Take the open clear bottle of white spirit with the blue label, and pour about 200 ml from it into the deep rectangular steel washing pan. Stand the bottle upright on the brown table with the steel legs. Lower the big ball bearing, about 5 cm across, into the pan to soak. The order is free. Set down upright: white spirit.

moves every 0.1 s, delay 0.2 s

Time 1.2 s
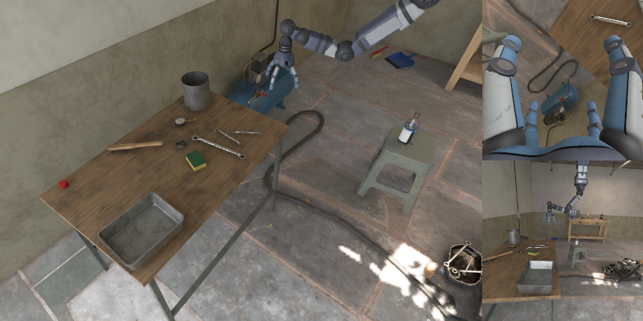C547 R549715579500600500423500564150t500414647i586500647m500586647r414500647e611671564

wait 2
R499502501
R499505502500501502500
R498508503501501503500
R498511504501501504500
R496514505501502505500
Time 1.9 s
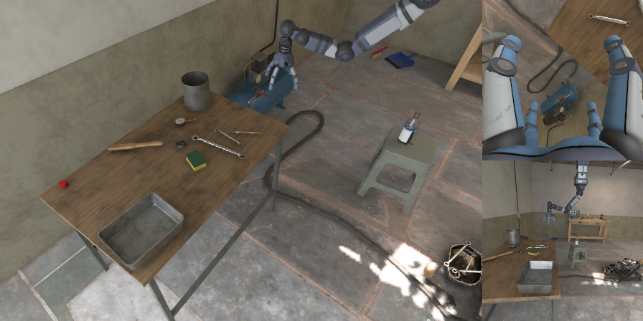C547 R548716580498600500424499565150t500414647i586500647m500586647r414500647e611671564

R496518506502503506500
R496520507502503507500
R495522508502503508500
R496523509503503509500
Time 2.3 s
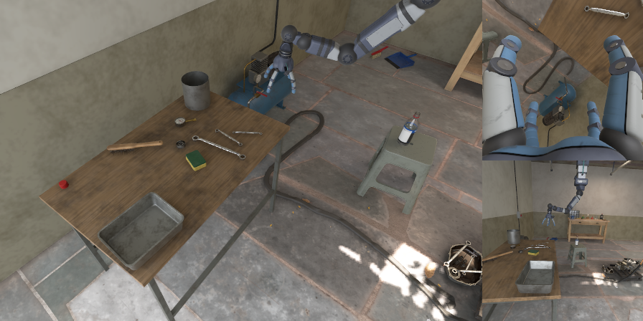C547 R546724582490599503427490567150t500414647i586500647m500586647r414500647e616675564

R496525510503503511500
R497526510503504512500
R498527510503504513500
R499527510503505514500
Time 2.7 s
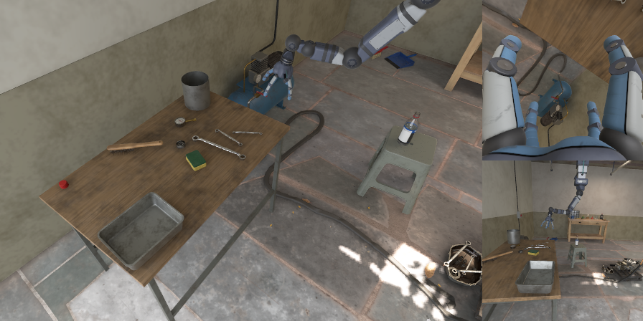C547 R544734587476597507432478570150t500414647i586500647m500586647r414500647e623680563

R501526510503505514500
R503525510503505515500
R506524510503505516500
R509523509503505517500
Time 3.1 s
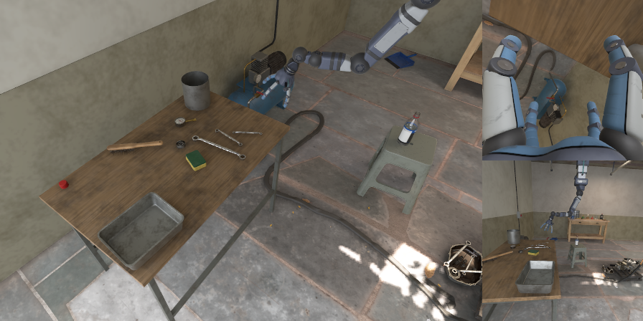C547 R543745591457589514444462574150t500414647i586500647m500586647r414500647e633685561

R512520509503506518500
R516517508503506519500
R521514509503506519500
R525511509503507519500
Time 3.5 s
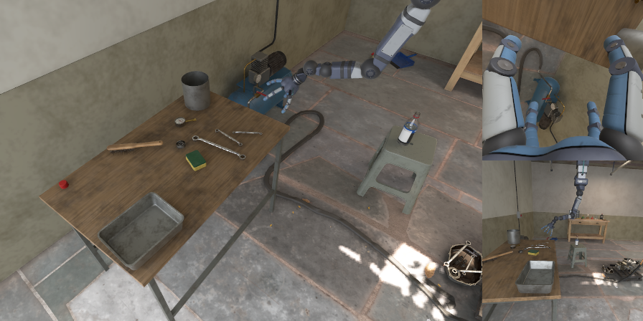C547 R548753595438575521462447576150t500414647i586500647m500586647r414500647e647690558

R530507510504507519500
R536504510504508520500
R542501511504509520500
R549497513504511520500
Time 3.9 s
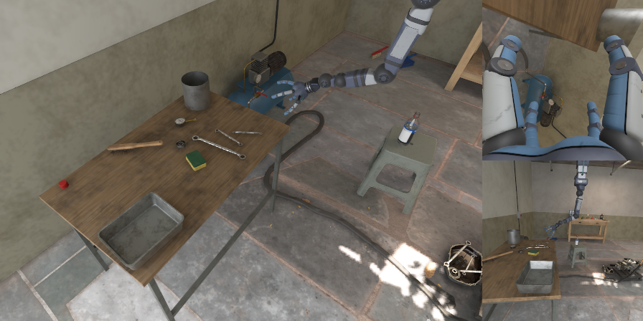C547 R560756600422555532486436576150t500414647i586500647m500586647r414500647e662692552

R556492516505515520500
R567489523506520520500
R573487532507524517500
R574489540506527512500
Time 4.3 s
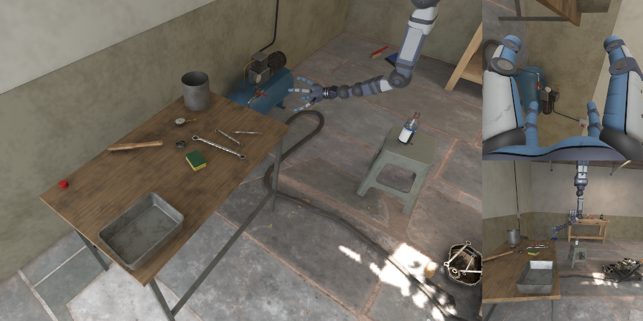C547 R583753607419529552521432571150t500414647i586500647m500586647r414500647e674692543

R571491545505528508500
R571494547504529504500
R574495546503529502500
R577496540503528501500
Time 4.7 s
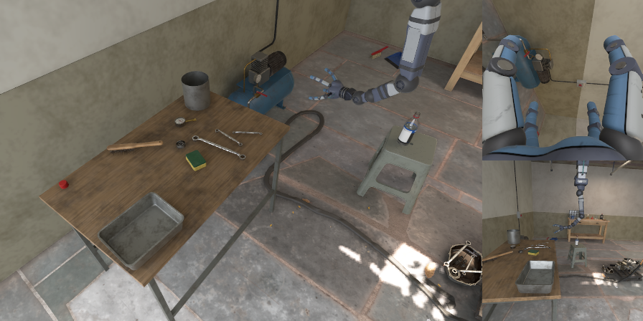C547 R610749623439516578551433554150t500414647i586500647m500586647r414500647e675691536

R579496533503528500500
R580497524502528500500
R580497516502527500500
R580497508502526499500
